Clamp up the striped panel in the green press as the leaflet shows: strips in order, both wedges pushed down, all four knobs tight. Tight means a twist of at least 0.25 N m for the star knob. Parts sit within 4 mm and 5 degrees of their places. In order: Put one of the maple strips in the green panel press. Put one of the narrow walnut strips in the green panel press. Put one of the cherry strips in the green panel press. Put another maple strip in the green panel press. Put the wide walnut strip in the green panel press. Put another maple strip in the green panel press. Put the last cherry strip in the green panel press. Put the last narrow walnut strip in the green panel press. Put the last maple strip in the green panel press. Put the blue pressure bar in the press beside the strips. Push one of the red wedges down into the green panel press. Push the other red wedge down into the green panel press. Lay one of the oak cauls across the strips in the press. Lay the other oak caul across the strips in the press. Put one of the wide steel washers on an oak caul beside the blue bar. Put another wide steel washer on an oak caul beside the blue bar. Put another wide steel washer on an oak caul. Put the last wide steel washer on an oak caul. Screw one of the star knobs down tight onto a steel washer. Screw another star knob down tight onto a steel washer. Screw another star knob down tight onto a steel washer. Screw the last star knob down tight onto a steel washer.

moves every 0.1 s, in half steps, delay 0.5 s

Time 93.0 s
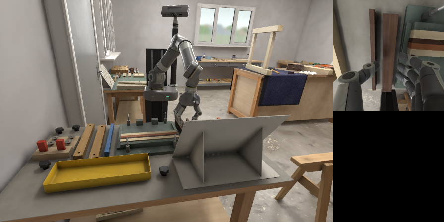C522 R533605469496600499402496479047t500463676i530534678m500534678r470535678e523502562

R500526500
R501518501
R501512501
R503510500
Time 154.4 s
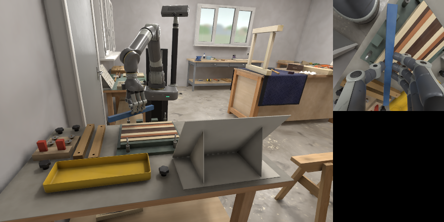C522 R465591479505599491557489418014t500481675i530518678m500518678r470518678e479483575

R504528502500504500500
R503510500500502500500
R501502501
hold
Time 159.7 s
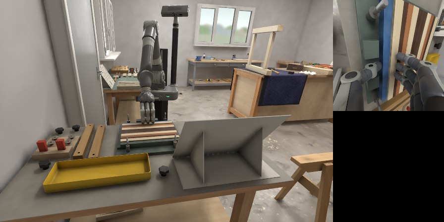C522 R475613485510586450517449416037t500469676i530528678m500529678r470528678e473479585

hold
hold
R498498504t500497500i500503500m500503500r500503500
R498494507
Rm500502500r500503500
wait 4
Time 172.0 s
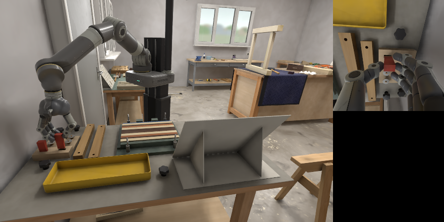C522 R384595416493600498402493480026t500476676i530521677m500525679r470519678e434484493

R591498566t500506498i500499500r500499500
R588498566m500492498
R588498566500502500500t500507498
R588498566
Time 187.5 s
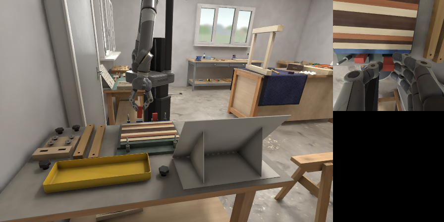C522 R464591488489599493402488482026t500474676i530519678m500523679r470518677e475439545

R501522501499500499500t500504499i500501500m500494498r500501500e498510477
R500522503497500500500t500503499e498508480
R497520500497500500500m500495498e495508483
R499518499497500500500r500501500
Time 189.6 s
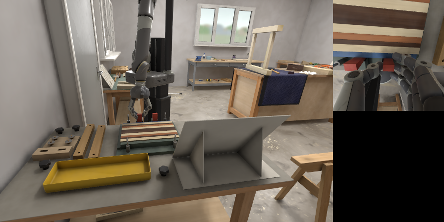C522 R463604488496600491402494480026t500474676i530519677m500523679r470517677e472444532

Rt500498500i500502500m500501500r500502500
Rt500497500i500503500m500503500r500503500
Rt500496500i500505500m500504500r500505500
Rt500493500i500510500m500507499r500511500
Rt500492500i500513500m500509499r500514500
hold
Rm500504500
Rm500501500
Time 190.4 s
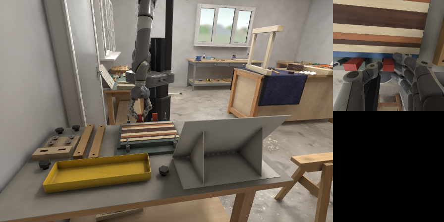C522 R463604487496600491402494480034t500470676i530522678m500527679r470521677e472444532

R496480496
R491448490
R472440471
R447462446503500500500
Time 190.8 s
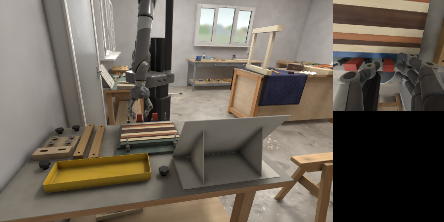C522 R463604487496600491402494480048t500464676i530534678m500535678r470533678e472444532

R428488422506500500500r500501501
R420504413506498500500
R419510414504498499500
R418512417503498500500
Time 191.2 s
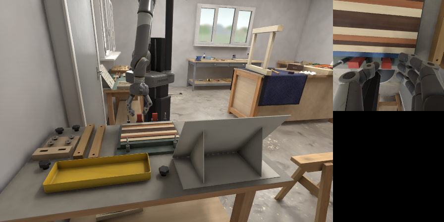C522 R458594483496599491402494480048t500463676i530534678m500535678r470534678e470440539

R417514416503498500500
R419514414503498500500
R421514417503500500500
R428516425501500501500
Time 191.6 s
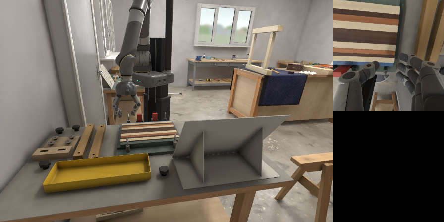C522 R443595466497600495402496479048t500463676i530534678m500535678r470535678e464446526

R444524443501498501500
R469536468
R488536487
R495524494
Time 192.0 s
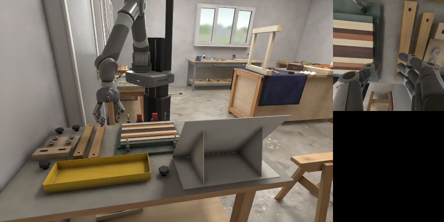C522 R425598447497600499403497478048t500463676i530534678m500535678r470535678e456458511

R499510499
R500504500
hold
hold
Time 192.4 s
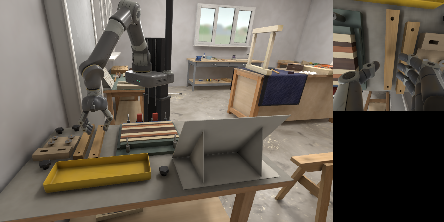C522 R416605439497600500403497477048t500463676i530534678m500535678r470535678e451467502

R500522503
R500542503500502500500
R499548501
R500540500
R500526500
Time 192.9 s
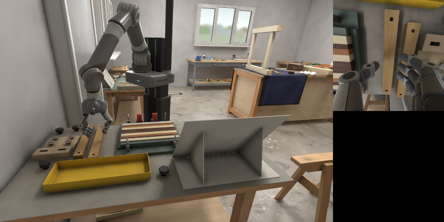C522 R416606438496600499403496477048t500463676i530534678m500535678r470535678e451468501

R500516500
R500512500
R500512500
hold
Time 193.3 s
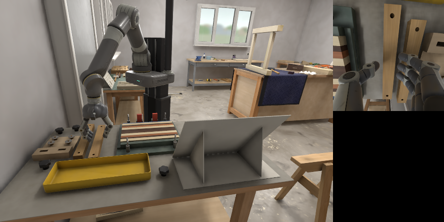C522 R416615439496600500403496478048t500463676i530534678m500535678r470535678e450473497

hold
hold
hold
Rt500505500i500497501m500496500r500495500
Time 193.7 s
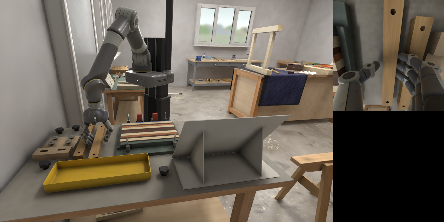C522 R416619439496600499403496478048t500463676i530534678m500535678r470535678e449475496

Ri500496501m500495500r500494500
Rt500505500i500496500m500495500r500494500
Rt500505500i500494500m500495500r500500499
Rt500505500i500494500m500495500
Rt500507498i500497499m500497499r500495499
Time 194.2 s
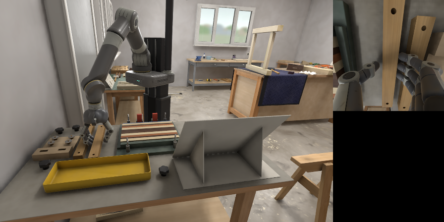C522 R416619439496600499403496478047t500464676i530534678m500534678r470534678e449475496

Rt500516494i500492497m500492497r500489498
Rt500524491i500488496m500488496r500485497
Rt500522492r500488497
Ri500488497m500488497r500487497
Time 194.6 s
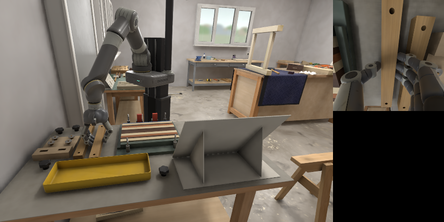C522 R416619439496600499403496478037t500469676i530529679m500529678r470531678e449475496

hold
Rr500488497
Rt500520493i500489497m500489497
R500496500t500523492i500487497m500487497r500487497
R500472500t500525490i500486496m500486496r500485496
R500444500
R501416501t500526490
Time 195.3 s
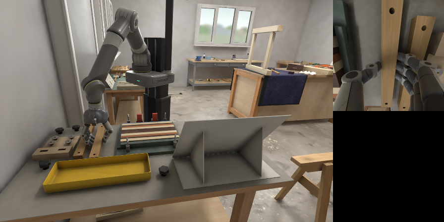C522 R416619439496600499403496478034t500471675i530528678m500528678r470528678e449476496

R508400503
R531404507
R557422513
R584452519
R602480522
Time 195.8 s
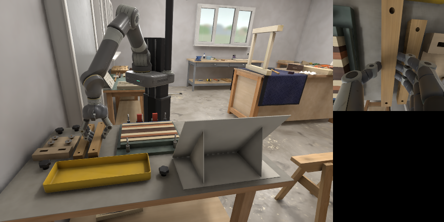C522 R416605439496600499403496478034t500471675i530528678m500528678r470528678e451469501

R609494523503502500500
R608494525
R608494525
R606496526
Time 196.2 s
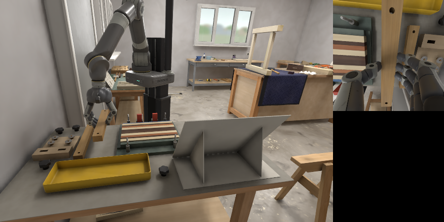C522 R431591442496600498403496478034t500471675i530528678m500528678r470528678e459457511

R606494526e554492527
R606494523500502500500
R608494525
R608494525
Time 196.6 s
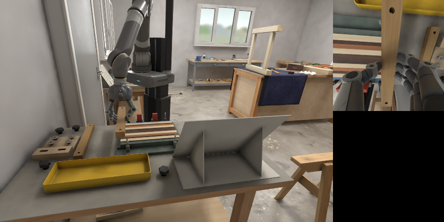C522 R452591447496600499402496479034t500471675i530528678m500528678r470528678e470453517

R606494523
R605496525
R602496524
R591496521501500499500
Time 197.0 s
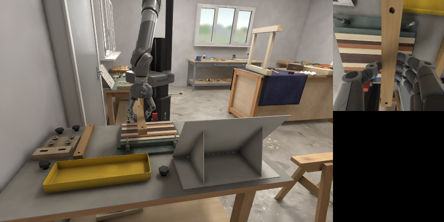C522 R476590453496600499402495480034t500471675i530528678m500528678r470528678e482452524

R561504515
R532512509
R514510504
R507504502
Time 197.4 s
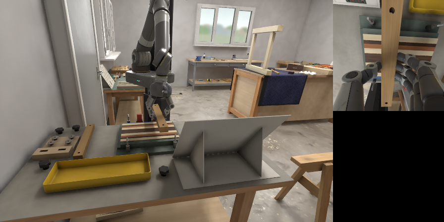C522 R503589459496600499402496480034t500471675i530528678m500528678r470528678e491452530

hold
R500498500500502500500
hold
hold
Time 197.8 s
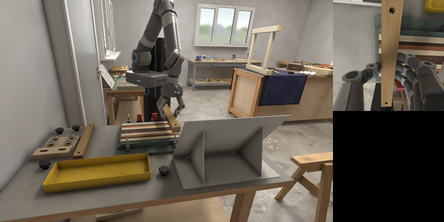C522 R510591460496600500402496480034t500471675i530528678m500528678r470528678e496454530

hold
hold
hold
hold
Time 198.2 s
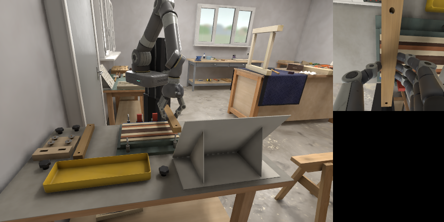C522 R510591460496600500402496481034t500471675i530528678m500528678r470528678e496454530

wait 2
R499516501
R498534504501498501500
R497532503
R500522500
R500526503
R500536503t500525490r500484495
R500538500
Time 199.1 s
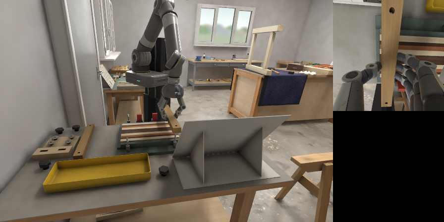C522 R510594460496600500402496481034t500471675i530528678m500528678r470528678e497456528

R499534501
R499518501
hold
hold
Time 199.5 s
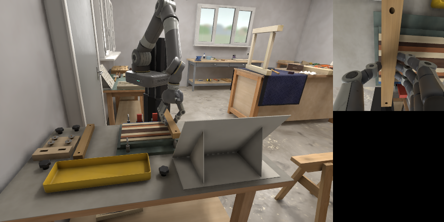C522 R510601461495600500402495480034t500471675i530528678m500528678r470528678e499459525

R500502500t500513496i500493498m500493498r500492498
Rt500499500i500499500m500499500r500499500
Rt500499500i500501500m500501500r500501500
Rt500498500i500503500m500503500r500503500
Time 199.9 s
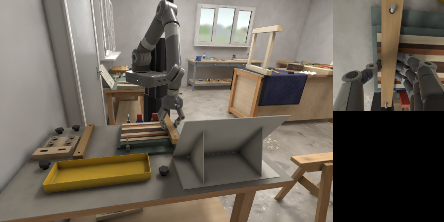C522 R509607461495600500402495480034t500471675i530528678m500528678r470528678e500462523

Rt500497500i500504500m500504500r500504500
Rt500495500i500505500m500505500r500505500
Ri500503500m500503500r500503500
hold
R494482500
R485450498
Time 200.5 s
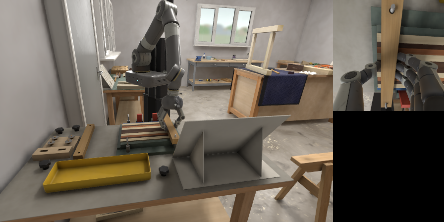C522 R509607461495600500402495480042t500467676i530532678m500532678r470532678e500462523

R461442495
R423464488
R398490481
R388506479
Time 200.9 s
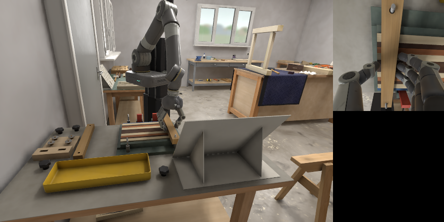C522 R509604460495600500402495480047t500464676i530534678m500534678r470534678e499461523

R384508480
R385510482500498500500
R385510482
R384510480
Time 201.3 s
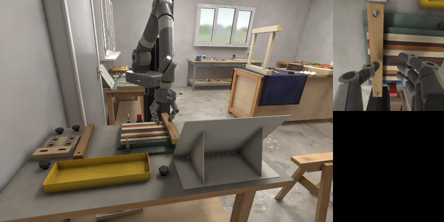C522 R491598457495600500402496480047t500464676i530534678m500534678r470534678e490455524

R385510479
R386510481
R385510482
R385510482
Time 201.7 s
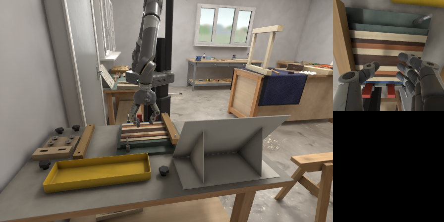C522 R468600453496600500402496479047t500464676i530534678m500534678r470534678e478455517

R385510482497498500500
R386512481
R386510481
R385510479
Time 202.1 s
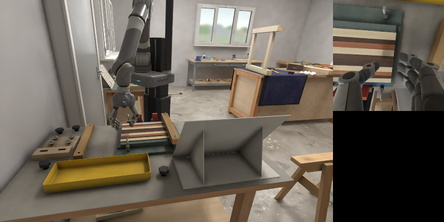C522 R442602449496600500402496479047t500464676i530534678m500534678r470534678e465458511

R399508483500500500500
R426506489
R454504493
R475502496
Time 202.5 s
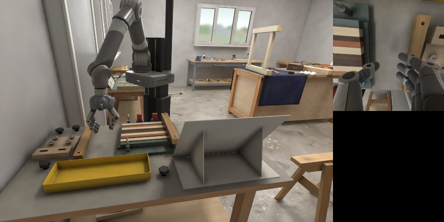C522 R413605444496600500403496478047t500464676i530534678m500534678r470534678e450464505

R487500498
R494500500
hold
hold
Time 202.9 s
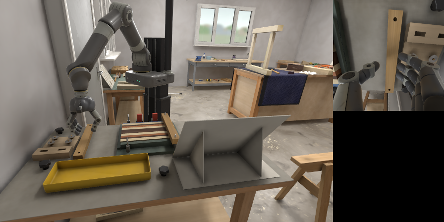C522 R399606441497600500403497478047t500464676i530534678m500534678r470534678e440469502

R500522503
R498542504
R499548501
R499542499
R500534500
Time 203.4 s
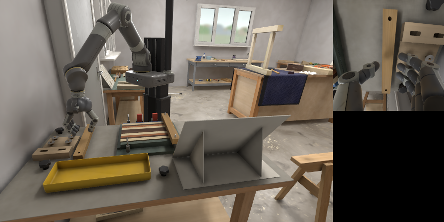C522 R397606441496600500403496478047t500464676i530534678m500534678r470534678e439470502

R501526501
R500514500
hold
hold
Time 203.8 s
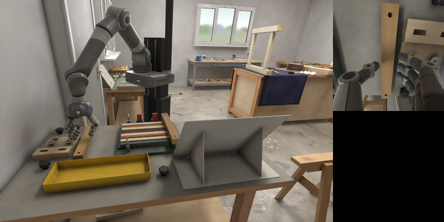C522 R397616441496600500403496478047t500464676i530534678m500534678r470534678e437475498

hold
Rt500505500i500495500m500495500r500495500
hold
Ri500495500m500495500r500495500
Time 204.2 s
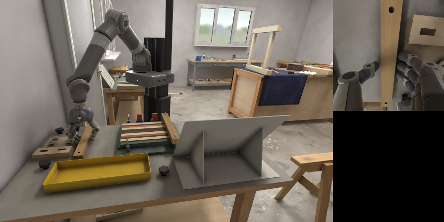C522 R397619441496600500403496478047t500464676i530534678m500534678r470534678e437477497

Rt500499500i500495500m500495500r500495500
Rt500503500i500499500m500499500r500499500
Rt500512497i500496499m500496499r500496499
Rt500522493i500491497m500491497r500491497
Rt500526490i500488496m500488496r500487496
